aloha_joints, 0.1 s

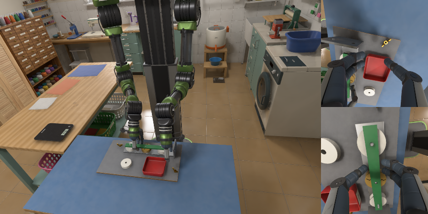R joints -27 1 92 -18 -61 -148, 490 -45 908, -5 0 -100, -100 1 5, 31, tips 0 -25 146, 12 23 147, -12 24 146. L joints -10 10 91 -11 -64 -163, 584 148 964, -4 0 -100, 99 9 -4, 43, tips 0 31 145, 12 -29 147, -12 -29 147. Torso joints 785. Base. Camera 1195 307 1710, -78 -21 -58, -18 98 -11
[-0.178, 0.177, 1.581, -0.185, -1.120, -2.844, 0.34, 0.000, 0.031, 0.145, 0.012, -0.029, 0.147, -0.012, -0.029, 0.147, -0.467, 0.023, 1.606, -0.321, -1.060, -2.587, 0.25, 0.000, -0.025, 0.146, 0.012, 0.023, 0.147, -0.012, 0.024, 0.146, 0.785, 0.000, 0.000, 0.000]

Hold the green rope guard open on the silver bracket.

[-0.177, 0.177, 1.580, -0.185, -1.120, -2.844, 0.54, 0.000, 0.044, 0.145, 0.012, -0.042, 0.147, -0.012, -0.042, 0.147, -0.467, 0.024, 1.606, -0.321, -1.060, -2.587, 0.19, 0.000, -0.020, 0.146, 0.012, 0.018, 0.147, -0.012, 0.020, 0.146, 0.785, 0.000, 0.000, 0.000]
